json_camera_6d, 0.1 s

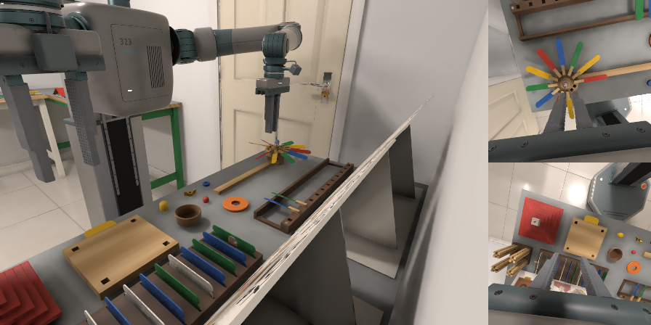R -239 1 354, -1 92 39, 49 -33 81, 50. L 92 -116 885, -1 92 39, -64 29 -71, 17. Base. Camera 356, 2 -92 -39
{"right": {"position": [-0.239, 0.001, 0.354], "rotation": [-0.870, -0.201, 0.450, 0.493, -0.329, 0.805], "gripper": 0.050}, "left": {"position": [0.092, -0.116, 0.885], "rotation": [0.764, 0.258, -0.591, -0.645, 0.287, -0.708], "gripper": 0.017}, "base": [0.000, 0.000, 0.000]}

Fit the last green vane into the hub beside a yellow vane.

{"right": {"position": [-0.239, 0.002, 0.353], "rotation": [-0.870, -0.201, 0.450, 0.493, -0.330, 0.805], "gripper": 0.050}, "left": {"position": [0.103, -0.096, 0.818], "rotation": [0.769, 0.260, -0.584, -0.639, 0.290, -0.713], "gripper": 0.017}, "base": [0.000, 0.000, 0.000]}
